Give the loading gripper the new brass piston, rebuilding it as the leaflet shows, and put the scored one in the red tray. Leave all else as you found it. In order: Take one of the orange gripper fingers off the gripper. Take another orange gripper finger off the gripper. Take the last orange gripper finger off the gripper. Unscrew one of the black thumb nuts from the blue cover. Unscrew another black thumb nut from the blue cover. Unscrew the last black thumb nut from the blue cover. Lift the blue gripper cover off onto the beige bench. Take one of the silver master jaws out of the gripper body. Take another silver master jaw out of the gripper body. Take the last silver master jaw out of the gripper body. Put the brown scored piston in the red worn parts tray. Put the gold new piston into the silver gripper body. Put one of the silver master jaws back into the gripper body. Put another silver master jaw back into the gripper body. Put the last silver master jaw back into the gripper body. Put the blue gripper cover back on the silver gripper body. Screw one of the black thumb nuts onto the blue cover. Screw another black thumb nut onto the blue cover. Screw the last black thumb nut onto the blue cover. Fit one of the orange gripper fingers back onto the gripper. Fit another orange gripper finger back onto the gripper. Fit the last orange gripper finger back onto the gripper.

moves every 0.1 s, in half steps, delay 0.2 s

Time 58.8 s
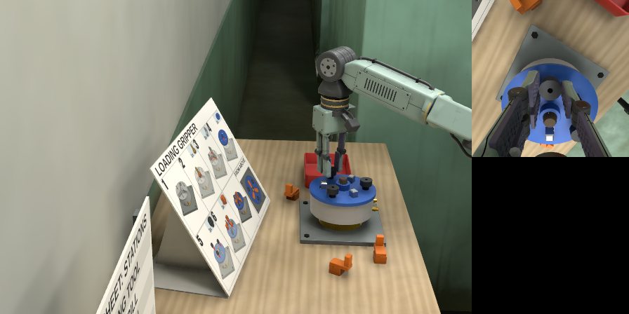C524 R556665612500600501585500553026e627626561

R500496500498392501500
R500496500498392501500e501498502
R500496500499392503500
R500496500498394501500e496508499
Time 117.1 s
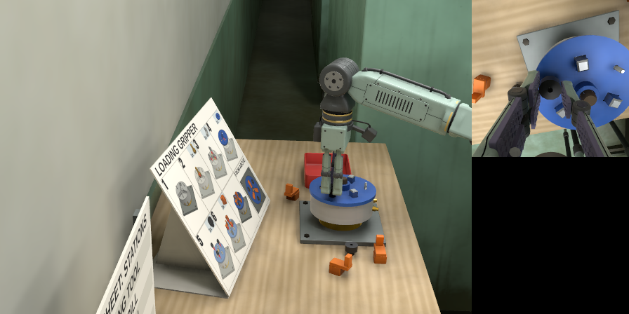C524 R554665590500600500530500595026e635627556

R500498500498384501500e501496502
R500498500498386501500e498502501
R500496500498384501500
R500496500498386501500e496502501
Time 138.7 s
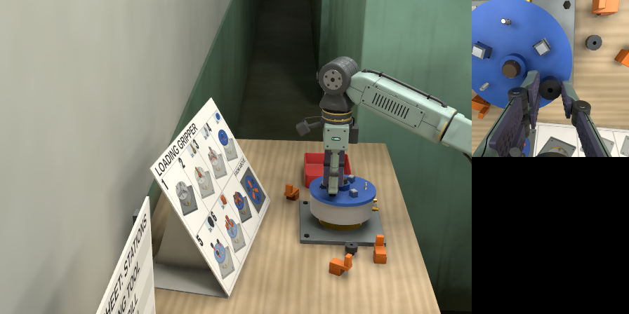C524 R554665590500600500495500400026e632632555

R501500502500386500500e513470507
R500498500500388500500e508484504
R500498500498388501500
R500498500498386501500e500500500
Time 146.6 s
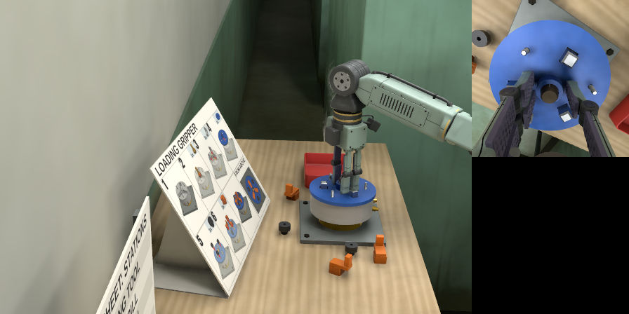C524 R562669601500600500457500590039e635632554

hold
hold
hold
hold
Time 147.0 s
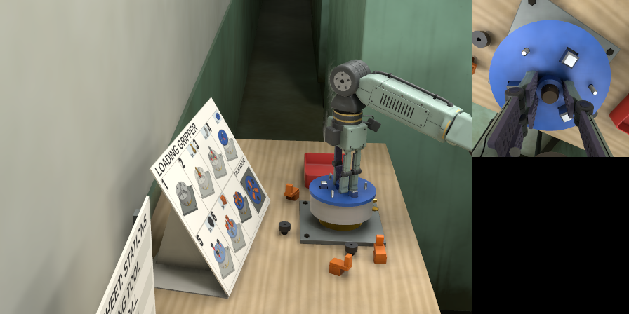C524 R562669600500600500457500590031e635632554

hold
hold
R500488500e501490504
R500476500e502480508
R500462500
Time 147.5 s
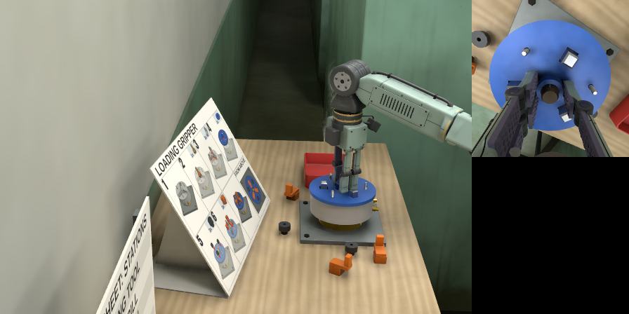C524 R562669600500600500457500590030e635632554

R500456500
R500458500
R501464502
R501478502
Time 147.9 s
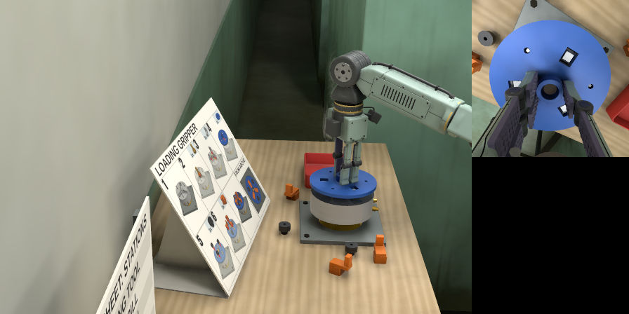C524 R562663600500600500457500590030e635628555

hold
R500498500
hold
R498496501
R492490509
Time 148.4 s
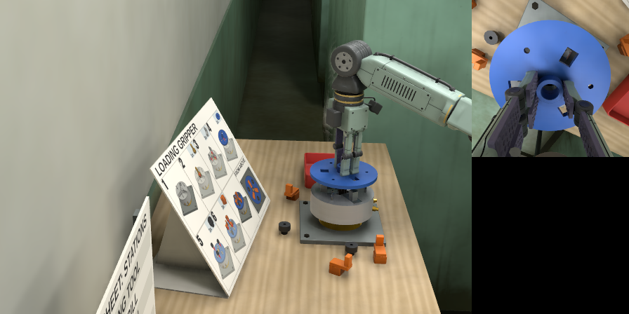C524 R562658601500600500457500590030e635626556

R483484520
R468480544
R449480564e442480548
R437484581e431478562
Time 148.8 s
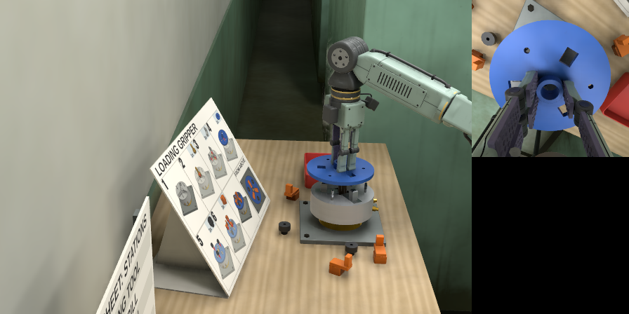C524 R559656603500600500457500590030e633625558

R433488586e427482569
R433494586e427490574
R431500587e430498577
R431510587e432504578
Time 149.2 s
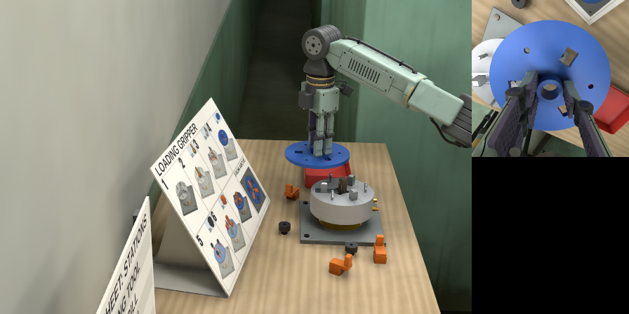C524 R546654620500600500457500590030e619622570

R433518586e437510579
R434528584e441516579
R436538583e446522580
R440550576e452528574
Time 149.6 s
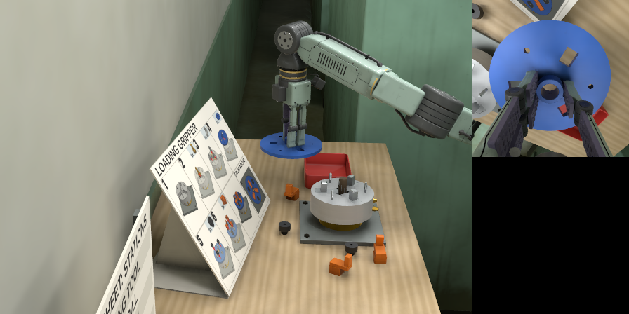C524 R534656635500600500457500590030e605622587

R446564567e458536566
R456582554e466542546
R466590540e475546527
R481590525e483544505
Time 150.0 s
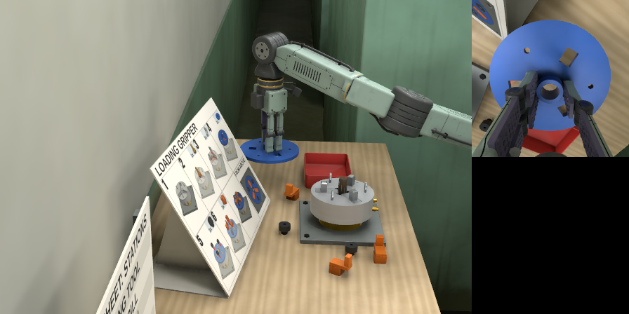C524 R521668653500600500457500590030e594628603

R489584512e489540493
R497562503e494530489
R500542500e497522490
R502522499e500508494
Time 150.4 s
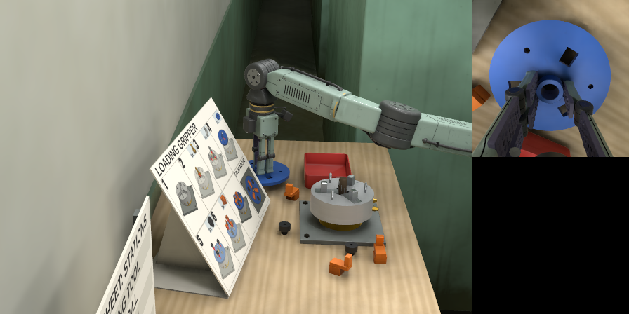C524 R517687658500600500457500590030e590637606

R501514497500500500514
R499504498500500500510
hold
hold
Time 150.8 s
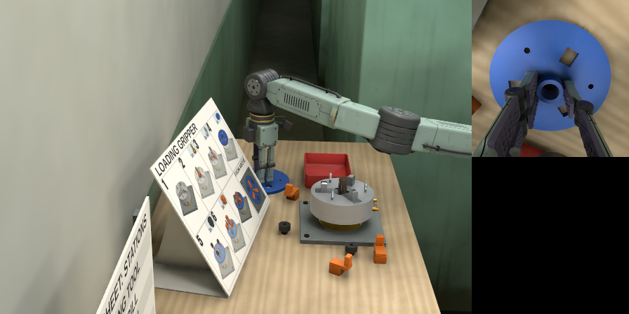C524 R517691658500600500457500590033e589640605

hold
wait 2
R500490500
R504474499500498500483
R517452486500494500500
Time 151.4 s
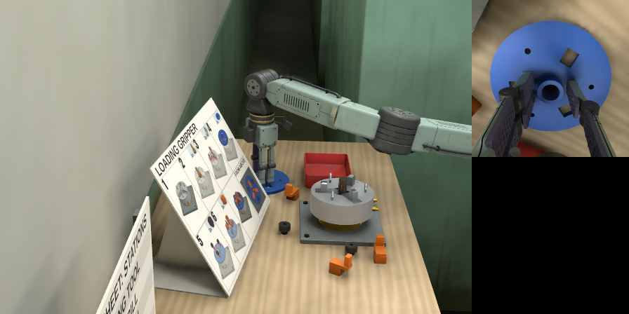C524 R517691658500600500457500590040e589640605

R532438469500488500500
R549436451500482500500
R562444438500480500500e547458424
R571452433500480500500e556460419
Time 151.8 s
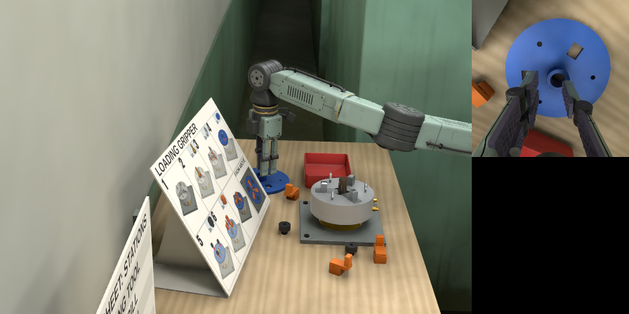C524 R520683655500600500453500588025e592636601

R573456431499478498500e560462424
R573460431499478498500
R576460428499478498500
R576464430499480498500
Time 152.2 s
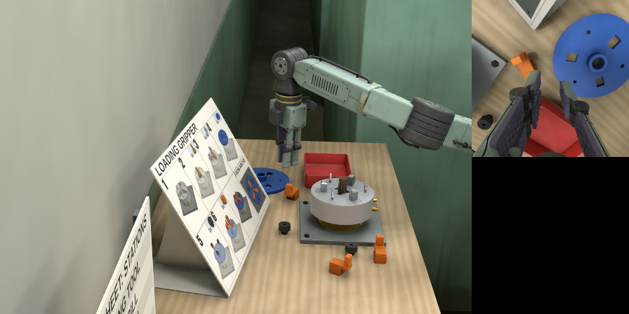C524 R534672642498600500441499581023e603628585

R578468427501478497500e576478436
R576472428501478497500e571496438
R577476425499478498500e566516437
R574484428499480498500e566518443
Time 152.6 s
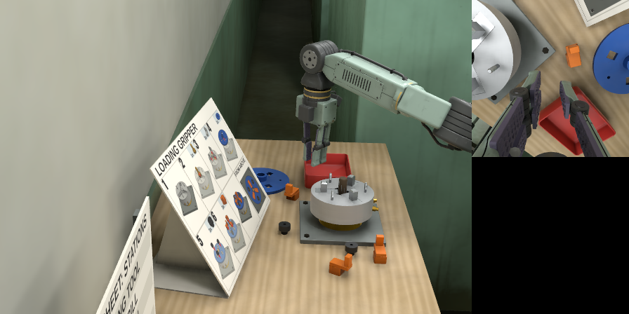C524 R547665629498600500431499572023e617623570

R567496435499482496500e569508453
R547508456501488496500
R528516474501492497500
R510514491
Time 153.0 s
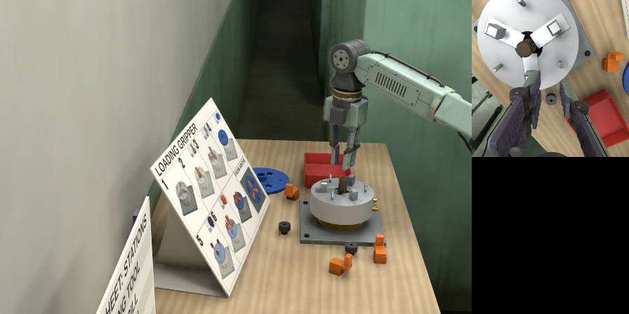C524 R564661613498600499420499560023e632625558

R503506497499498498500
hold
R500500500
hold
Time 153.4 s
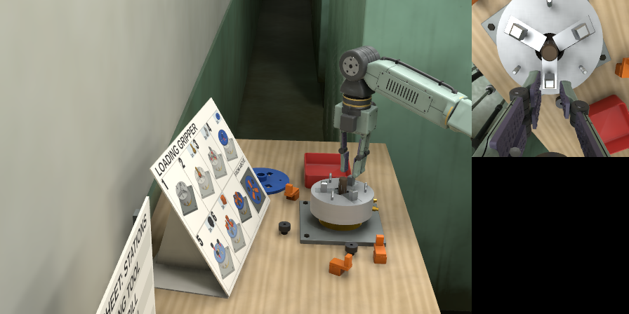C524 R568664609499600500418500557023e636627555

R500508500
R500518500
R500526500
R500530500
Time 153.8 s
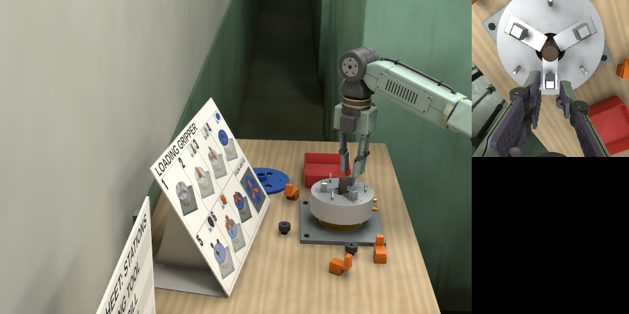C524 R568664609500600500418500557023e636627555

R500526500
R500518500
R500510500
hold
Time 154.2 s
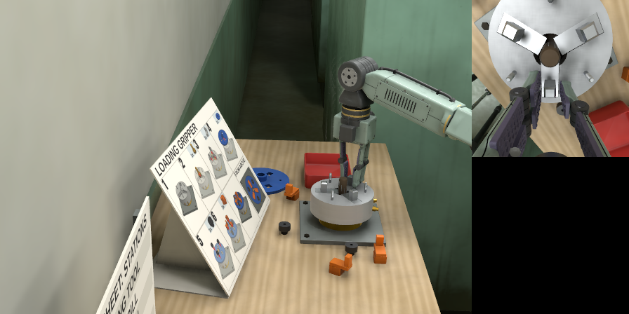C524 R568670609500600500418500557023e636630554

hold
R500500500500500500484
hold
hold
hold
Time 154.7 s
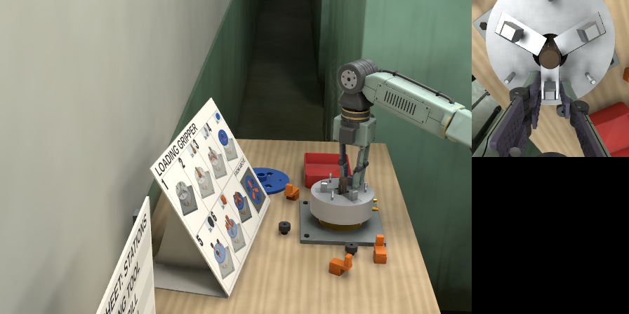C524 R568671609500600500418500557023e636631554

hold
hold
hold
hold
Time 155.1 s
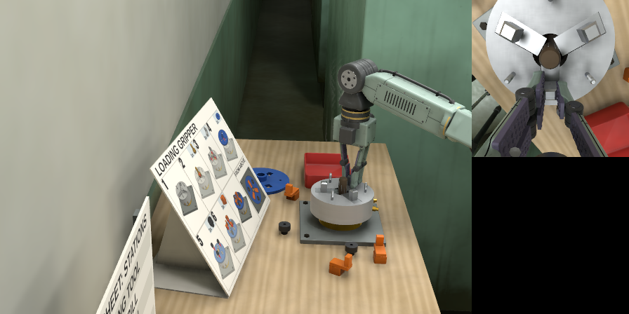C524 R568671609500600500418500557014e636631554

hold
hold
R500486500
R500470500e504482505
R501450502e504470511
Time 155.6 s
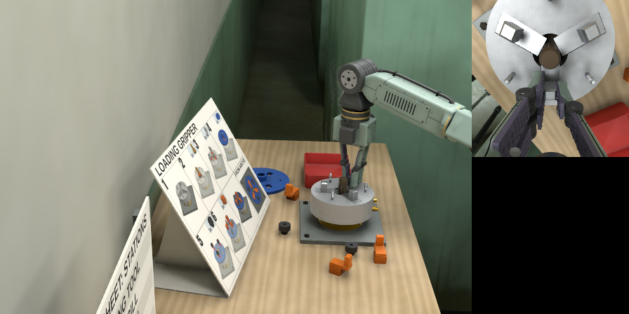C524 R568671609500600500418500557013e636631554

R504440505
R504444505
R503458503e492494507
R501476504e490504503
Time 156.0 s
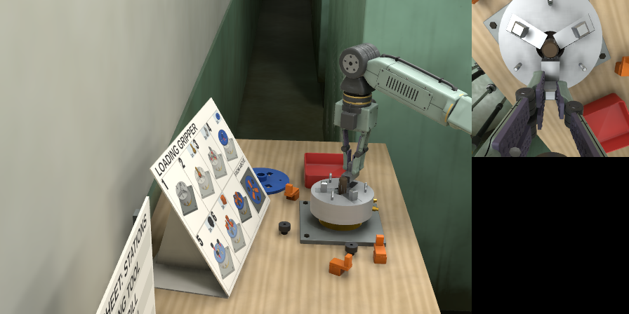C524 R568661610500600500418500557013e636626556

hold
hold
hold
R495492510500504500500
